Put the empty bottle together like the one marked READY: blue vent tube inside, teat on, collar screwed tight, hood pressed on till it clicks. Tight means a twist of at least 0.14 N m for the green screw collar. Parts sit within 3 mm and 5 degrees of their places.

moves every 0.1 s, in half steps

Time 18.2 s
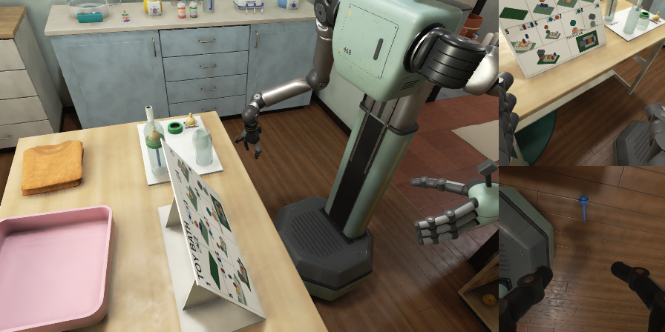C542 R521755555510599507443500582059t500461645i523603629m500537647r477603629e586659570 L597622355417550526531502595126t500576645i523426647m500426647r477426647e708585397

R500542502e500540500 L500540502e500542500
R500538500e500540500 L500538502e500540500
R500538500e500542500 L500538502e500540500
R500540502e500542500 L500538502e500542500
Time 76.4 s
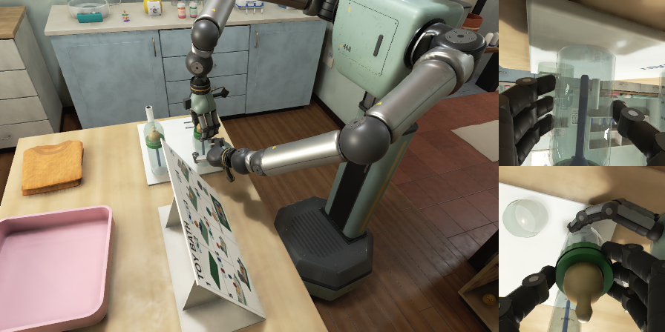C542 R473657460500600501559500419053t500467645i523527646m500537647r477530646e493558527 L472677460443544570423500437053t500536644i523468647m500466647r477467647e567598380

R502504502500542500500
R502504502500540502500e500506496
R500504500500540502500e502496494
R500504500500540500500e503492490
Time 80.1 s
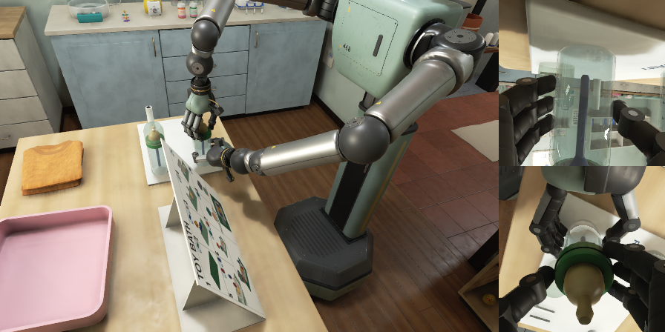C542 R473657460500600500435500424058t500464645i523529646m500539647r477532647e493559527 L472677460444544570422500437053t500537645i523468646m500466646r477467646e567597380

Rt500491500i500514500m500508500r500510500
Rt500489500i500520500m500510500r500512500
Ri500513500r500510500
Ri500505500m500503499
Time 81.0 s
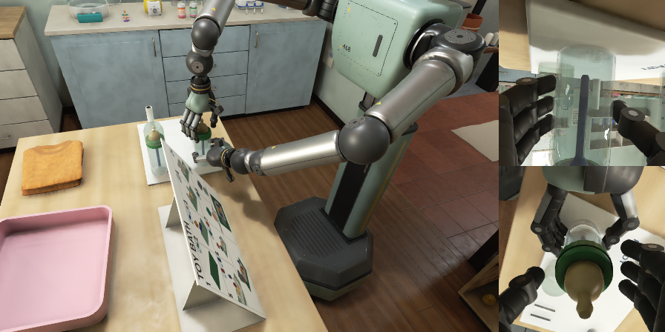C542 R473655460500600500435500424077t500453645i523546646m500547646r477546647e493558527 L472677460443544570422500437053t500537645i523468646m500466646r477467646e567598380

R498444506496504502500e507458509
R491440515490512503500e503466538
R475442534480526506500e498480578
R454450556468542507500e498502627
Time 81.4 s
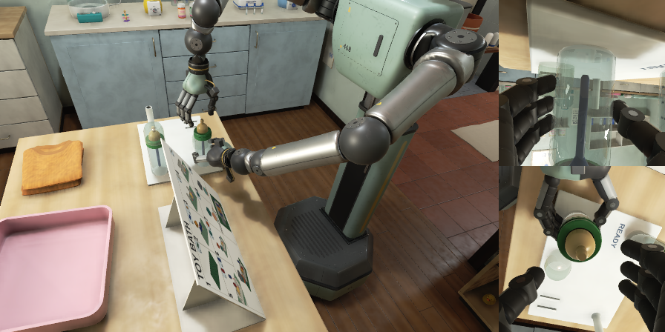C542 R469643464496599490425490434077t500452645i523546646m500547646r477546647e494550537 L472677459443544570422500437053t500537645i523468646m500466646r477467646e567598380

R446462573456554505500e505532662
R452480578450558502500
R472508574448558498500
R495542569445556494500
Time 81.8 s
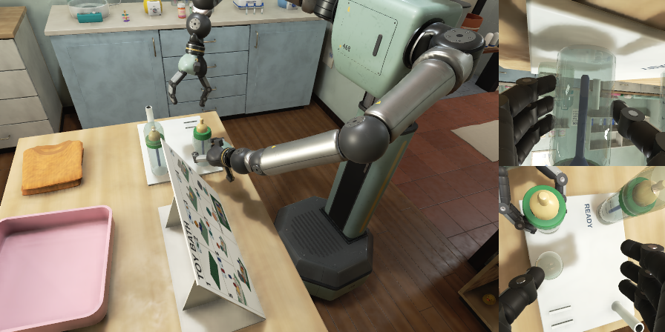C542 R460640478486591462407475473077t500452645i523546646m500547646r477546647e498560574 L472677460443544570422500437053t500537645i523468646m500466646r477467646e567597380

R519568559447550492500
R532586550451544488500
R540594545453538486500
R542596543453534484500
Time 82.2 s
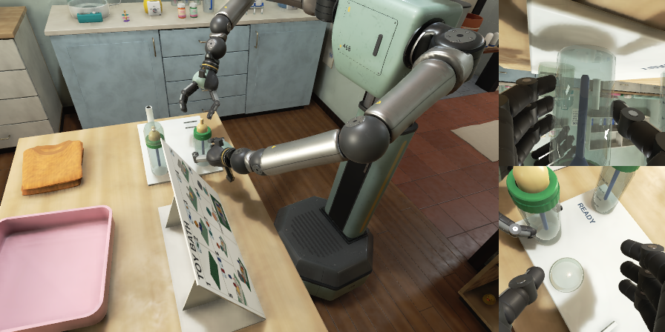C542 R466659490475572435403485520077t500452645i523546646m500547646r477546647e513577599 L472677460443544570422500437053t500537645i523468646m500466646r477467646e567598380

R539586541457528485500
R533570534465522487500
R522546522475514492500
R511520509
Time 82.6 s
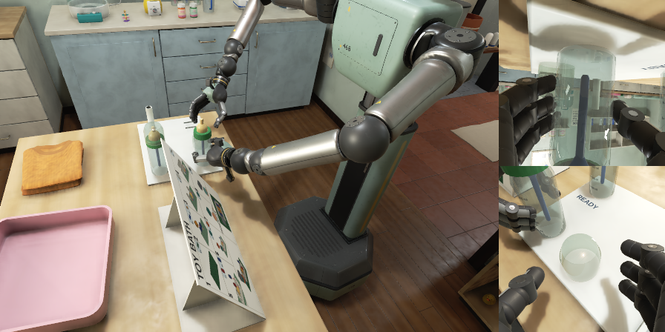C542 R471671496470558424407500536077t500452645i523546646m500547646r477546647e521583606 L472677460443544570422500437053t500537645i523468646m500466646r477467646e567598380

hold
hold
hold
R497514482500500498500e476506478
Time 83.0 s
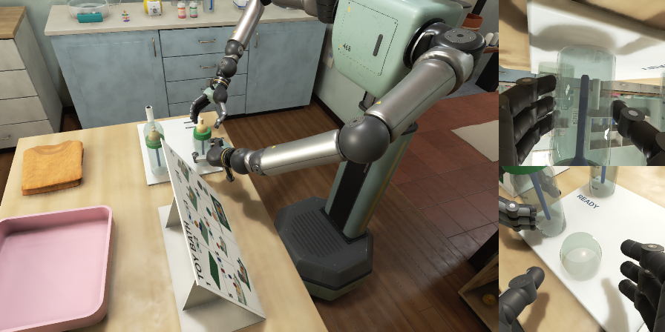C542 R471672496471558424407500536077t500452645i523546646m500547646r477546647e522584606 L472677460443544570422500437053t500537645i523468646m500466646r477467646e567598380

R493530468
R489532465
R492526471t500501500i500498500m500498500r500499499
R492520473t500505500i500494500m500494500r500496499
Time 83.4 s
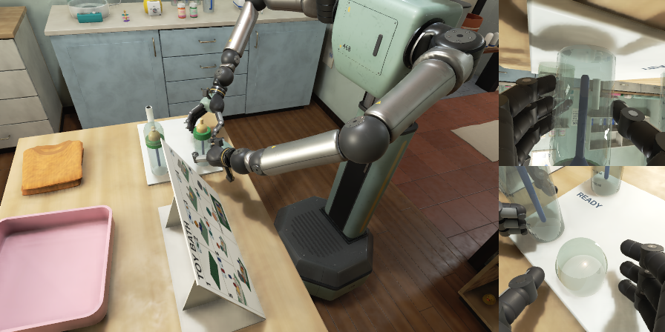C542 R468679489471558424407501536075t500453645i523545646m500546646r477545647e515587599 L472677460443544570422500437053t500537645i523468646m500466646r477467646e567598380

R494520474t500508500i500491500m500491500r500492500
R492518477t500511500i500489500m500489500r500490500
R494514476t500512500i500489500m500489500r500489500
R497508486t500511500i500490500m500490500r500489500
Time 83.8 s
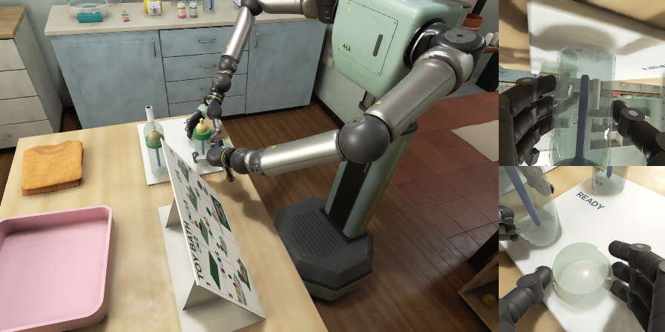C542 R467682483471557423407501536058t500461645i523533646m500537647r477535646e511591594 L472677460443544570422500437053t500537645i523468646m500466646r477467646e567598380

R502504496t500511498i500496499m500494499r500496499
Rt500523494i500493498m500488498r500490498
Rt500534489i500488497m500481496r500484497
R502498500
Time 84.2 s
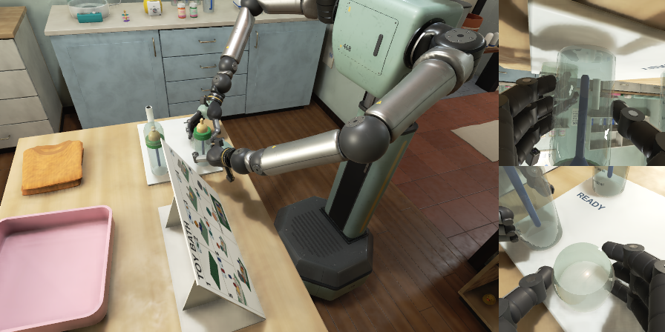C542 R467682483471557423407500536055t500464644i523528645m500537646r477536646e511591593 L472677460443544570422500437053t500537645i523468646m500466646r477467646e567598380

R500478502500498500500t500535488i500487497m500476495r500479496
R494452504500494500500
R483430515500478500500
R476420524500464500500e501454512
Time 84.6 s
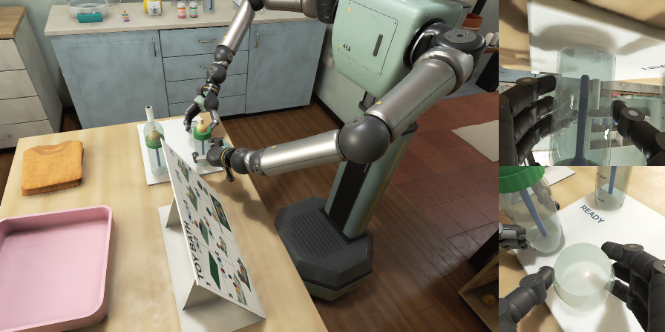C542 R464672486479558421403500525055t500464644i523527645m500537646r477535646e512587597 L472677460443544570422500437053t500537645i523468646m500466646r477467646e567598380

R485410511500462500500
R503406488500466498500
R518404471500470498500
R523408464500474500500
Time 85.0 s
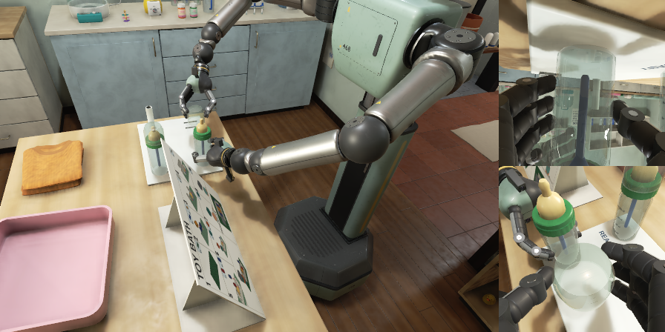C542 R465652483499557418400500501055t500464644i523527645m500537646r477535646e512579597 L472677460443544570422500437053t500537645i523468646m500466646r477467646e567598380

R525406462500476500500
R523414466500478500500e482466481
R520426470500482500500e482470481
R516442477500486500500
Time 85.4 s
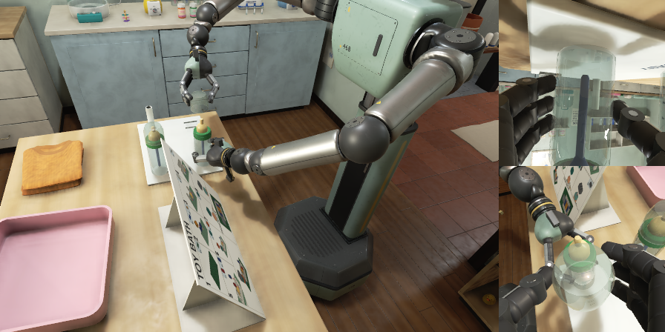C542 R469637477510558419401500488055t500464644i523527645m500537646r477535646e510572595 L472677460443544570422500437053t500537645i523468646m500466646r477467646e567598380

R511468487500492500500
R504490496500496500500
R502498500
hold
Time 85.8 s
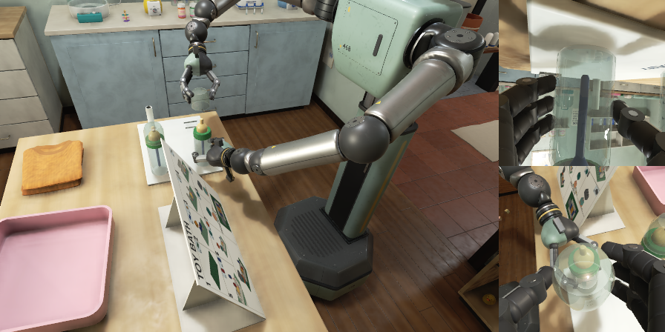C542 R470633475514558419401500483055t500464644i523527645m500537646r477535646e509571594 L472677460443544570422500437053t500537645i523468646m500466646r477467646e567598380

R504498496
R508498473
R510500451502500502500
R513506439506498504500
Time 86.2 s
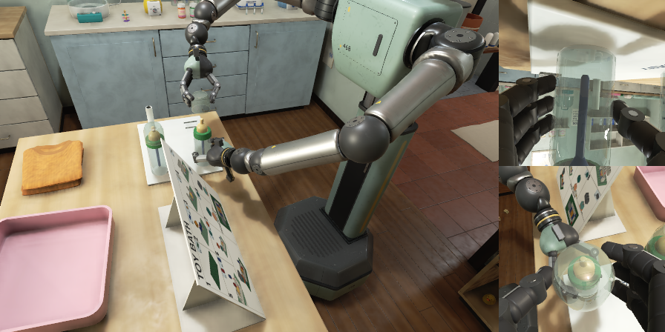C542 R471633470514558420401500483055t500464644i523527645m500537646r477535646e506571590 L472677460443544570422500437053t500537645i523468646m500466646r477467646e567598380

R513512437512496505500
R512522443522490504500
R508530453529484508500e457468409
R507534467531482508500
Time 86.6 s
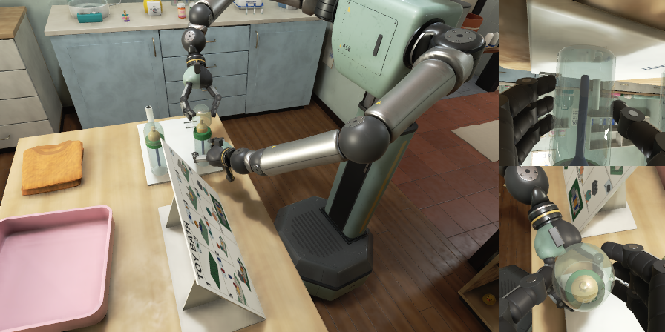C542 R473639458517570430403499476055t500464644i523527645m500537646r477535646e498568575 L472677460443544570422500437053t500537645i523468646m500466646r477467646e567598380

R507530483527484508500
R505526492523488506500
R504522496517496507500
R502516504508510503500
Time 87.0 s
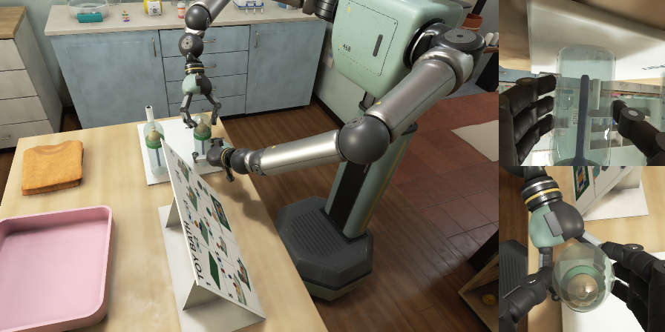C542 R474646456518582445405499468055t500464644i523527645m500537646r477535646e494564563 L472677460443544570422500437053t500537645i523468646m500466646r477467646e567598380

R501508514502522502500
R499502518498528500500
R499500518494528498500
R499504516484524497500
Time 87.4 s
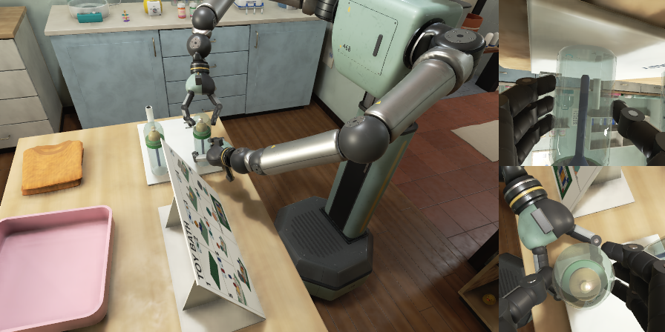C542 R473647459507579440401499487055t500464644i523527645m500537646r477535647e496566570 L472676460443544570422500437053t500537645i523468646m500466646r477467647e567597380

R501506514472518498500
R501508514468504497500
R501510512468492497500
R500510506474488498500
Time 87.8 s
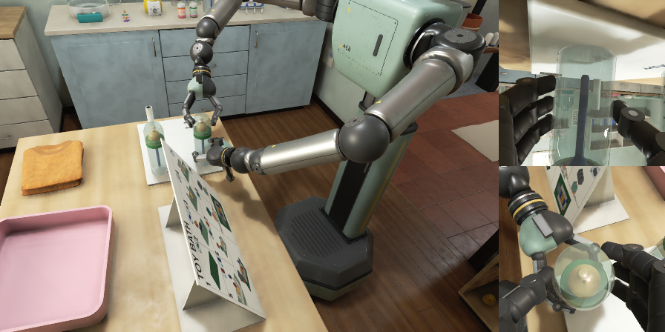C542 R473648461508565425401500490055t500464644i523527645m500537646r477535647e501575581 L472676460443544570422499437053t500537645i523468646m500466646r477467647e567597380

R500508500482488499500e500514500
R502506498
R502506500498496500500
hold
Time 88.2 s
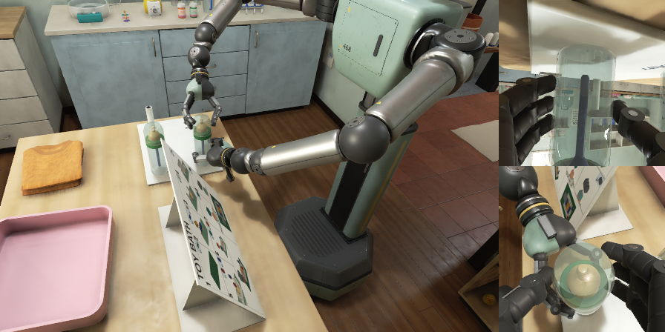C542 R473649460512558420401499484055t500464644i523527645m500537646r477535647e501576582 L472677460443544570422500437053t500537645i523468646m500466646r477467647e567598380

hold
R502512500
R504520498
R502526500
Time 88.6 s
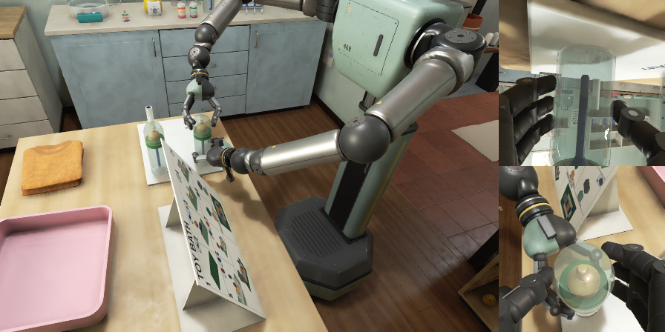C542 R473649460512558419401498484055t500464644i523527645m500537646r477535646e501577581 L472677460443544570422500437053t500537645i523468646m500466646r477468646e567598380

R502530500m500478496r500480496
R502532500
R502528502
R502520502
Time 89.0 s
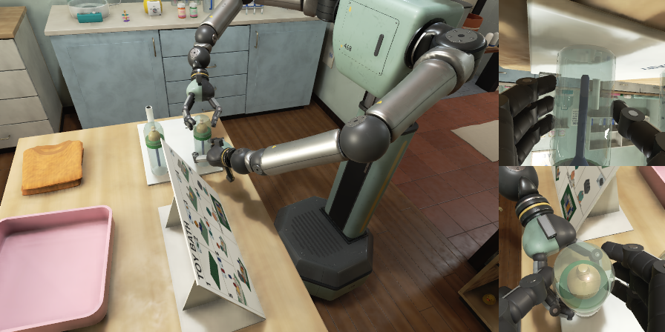C542 R473649460512558419401498484055t500464644i523527645m500537646r477535646e501577581 L472677460443544570422500437053t500537645i523468646m500466646r477468646e567598380

R502512502
R502506502
R502500500
R502496500
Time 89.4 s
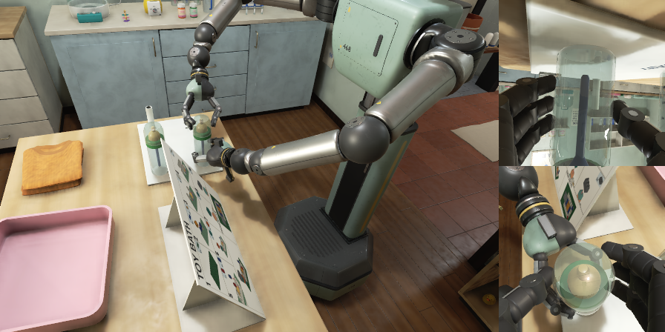C542 R473649460512559420401499484055t500464644i523527645m500537647r477535647e501577581 L472677460443544570422500437053t500537645i523468646m500466646r477468646e567598380

R504494500
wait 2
R502496500t500526493i500490498m500483497r500484497 Lt500473493i500515497m500515498r500516496
R502498500t500509498i500497499m500494499r500495499 Lt500490498i500505499m500505499r500506499
Rt500499500i500501500m500501500r500501500 Lt500501500i500499500m500499500r500499500
